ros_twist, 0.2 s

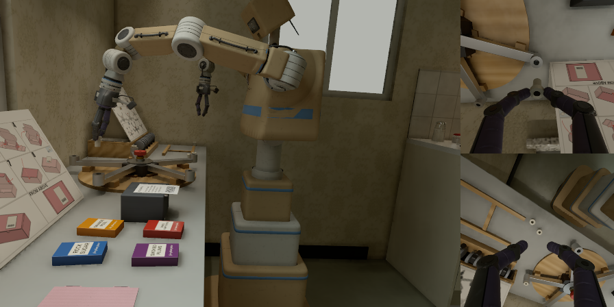R 290 -391 1021, 6 4 -100, -50 87 0, 30, tips 0 -23 146, 0 23 146. L 594 223 972, 26 0 -97, -1 100 0, 18, tips 0 17 145, 0 -18 146. Base. Camera 253 1201 1125, -8 -98 -19, -100 7 6

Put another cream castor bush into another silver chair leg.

right_twist: {linear: {x: 0.001, y: 0.002, z: 0.000}, angular: {x: 0.00, y: 0.00, z: 0.00}}
right_gripper: {position: 0.030}
right_thumb: {thumb_x: 0.000, thumb_y: 0.000, thumb_z: 0.000}
right_index: {index_x: 0.000, index_y: 0.000, index_z: 0.000}
left_twist: {linear: {x: 0.001, y: 0.005, z: -0.167}, angular: {x: -0.11, y: 0.05, z: 0.00}}
left_gripper: {position: 0.003}
left_thumb: {thumb_x: 0.000, thumb_y: 0.000, thumb_z: 0.000}
left_index: {index_x: 0.000, index_y: 0.000, index_z: 0.000}
cmd_vel: {linear: {x: 0.000, y: 0.000}, angular: {z: 0.00}}
